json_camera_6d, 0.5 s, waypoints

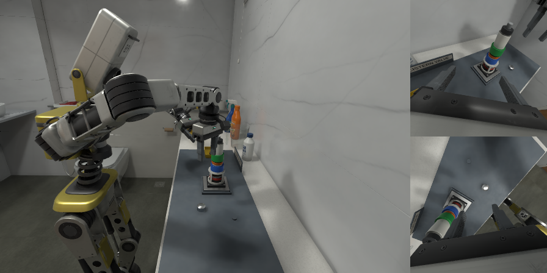R 7 65 711, -4 94 35, -65 24 -72, 60. L -21 2 979, 63 68 -37, -67 24 -70, 100. Base. Camera 539, 4 -94 -35
{"right": {"position": [0.007, 0.065, 0.711], "rotation": [0.760, 0.256, -0.597, -0.649, 0.243, -0.721], "gripper": 0.060}, "left": {"position": [-0.021, 0.002, 0.979], "rotation": [0.391, -0.693, -0.606, -0.672, 0.235, -0.702], "gripper": 0.100}, "base": [0.000, 0.000, 0.000]}

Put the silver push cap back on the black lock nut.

{"right": {"position": [-0.009, 0.189, 0.726], "rotation": [0.760, 0.257, -0.597, -0.648, 0.241, -0.722], "gripper": 0.060}, "left": {"position": [-0.024, -0.017, 0.996], "rotation": [0.391, -0.691, -0.607, -0.674, 0.234, -0.701], "gripper": 0.100}, "base": [0.000, 0.000, 0.000]}
